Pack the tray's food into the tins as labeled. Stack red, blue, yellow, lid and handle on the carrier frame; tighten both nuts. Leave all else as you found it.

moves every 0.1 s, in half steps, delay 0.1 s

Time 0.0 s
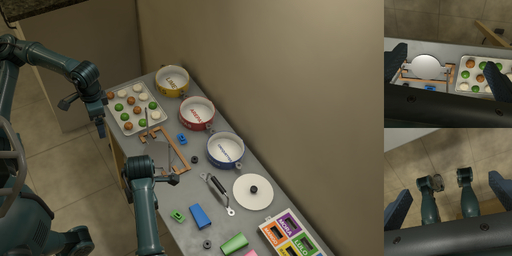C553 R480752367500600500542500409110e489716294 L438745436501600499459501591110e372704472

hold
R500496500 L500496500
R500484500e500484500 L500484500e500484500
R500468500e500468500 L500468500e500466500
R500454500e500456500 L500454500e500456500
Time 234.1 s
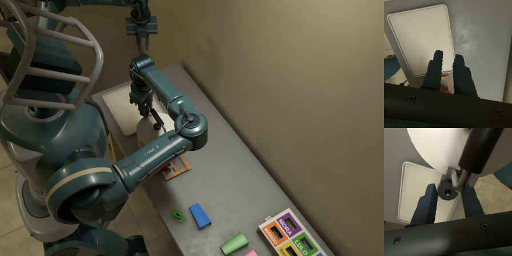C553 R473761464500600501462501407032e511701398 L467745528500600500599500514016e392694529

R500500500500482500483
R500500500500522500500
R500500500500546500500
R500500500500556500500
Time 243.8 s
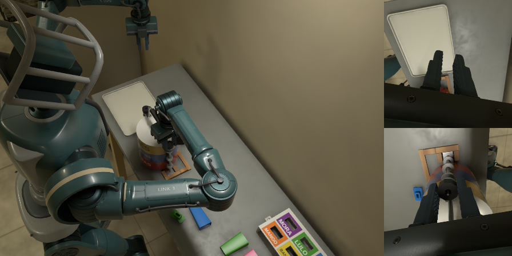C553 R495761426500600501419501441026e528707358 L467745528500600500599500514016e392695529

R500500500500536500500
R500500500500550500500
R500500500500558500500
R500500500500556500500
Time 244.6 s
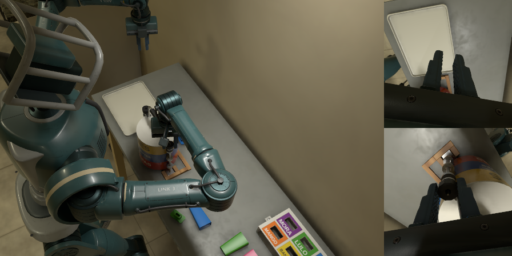C553 R495761426501600501400501493026e528707358 L467745528500600500599500514016e392695529

R500500500500520500500
R500500500500520500500
R500500500500520500500
R500500500500522500500
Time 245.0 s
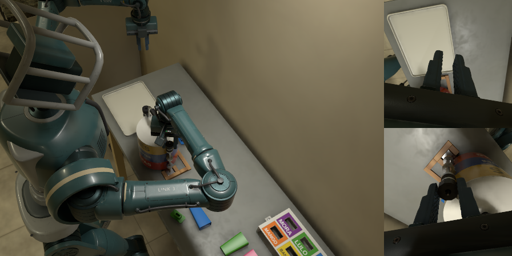C553 R495761426501600501400500507026e528707358 L467745528500600500599500514016e392695529

R500500500500522500500
R500500500500522500500
R500500500500520500500
R500500500500518500500
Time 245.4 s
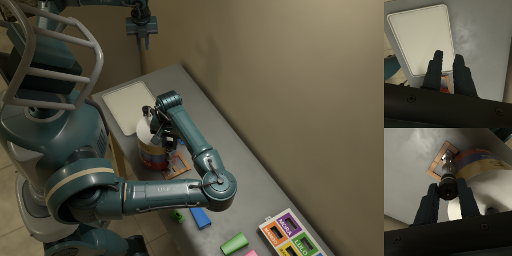C553 R495761426501600501402500521026e528708358 L467745528500600500599500514016e392695529

R500500500500512500500
R500500500500496500500
hold
hold
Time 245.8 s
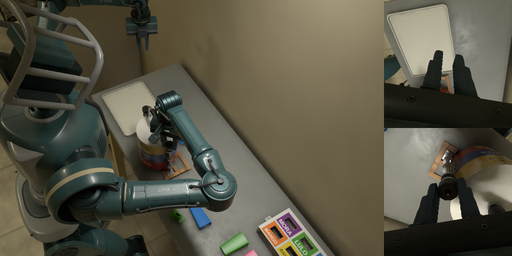C553 R495761426501600501404500527026e528708358 L467745528500600500599500514016e392695529

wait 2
R500500500500504500500
R500500500500510500500
R500500500500514500500
R500500500500514500500
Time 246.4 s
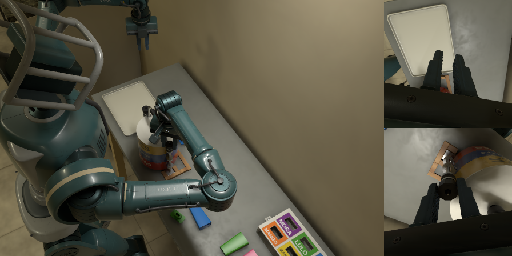C553 R495761426501600501404500527026e528708358 L467745528500600500599500514016e392695529

R500500500500512500500
hold
hold
R500500500500502500510
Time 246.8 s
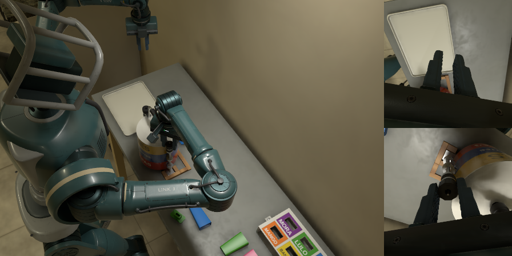C553 R495761426501600501406500533026e528708358 L467745528500600500599500514016e392695529

R500500500500502500508
hold
hold
R500496500
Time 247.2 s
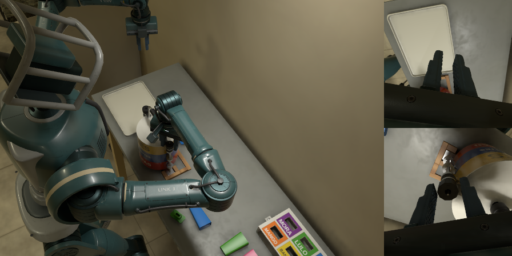C553 R495761426501600501406500534034e528708358 L467745528500600500599500514016e392695529

R500482500
R500460500
R500430500
R504410495
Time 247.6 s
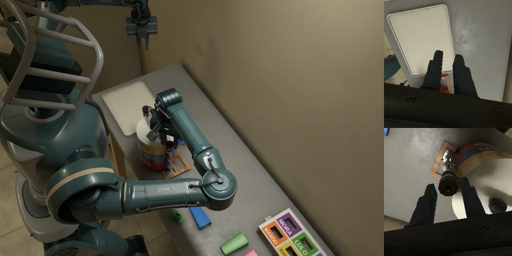C553 R495757426501600501406500534034e528706358 L467745528500600500599500514016e392695529

R515414476
R526432455
R534454441
R535470439
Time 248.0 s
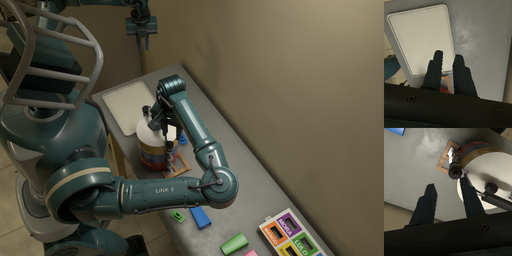C553 R498740421501600501406500534034e528697353 L467745528500600500599500514016e392695529

R531482451
R521488466
R512494481
hold
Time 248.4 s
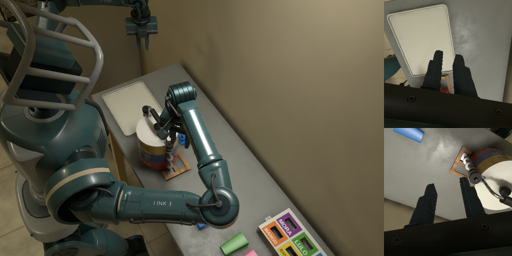C553 R504735411501600501406500534034e527697341 L467745528500600500599500514016e392695529

hold
hold
hold
hold
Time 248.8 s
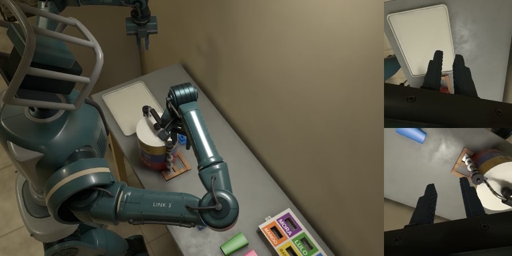C553 R505735410501600501406500534034e527697340 L467745528500600500599500514016e392695529

hold
hold
hold
hold
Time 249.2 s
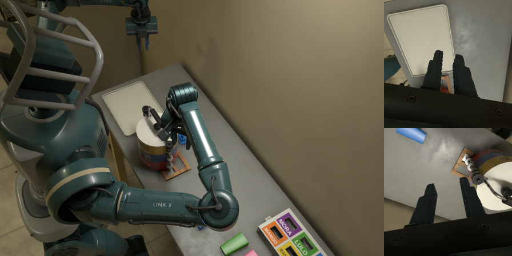C553 R505735410501600501406500534034e527697340 L467745528500600500599500514016e392695529

done
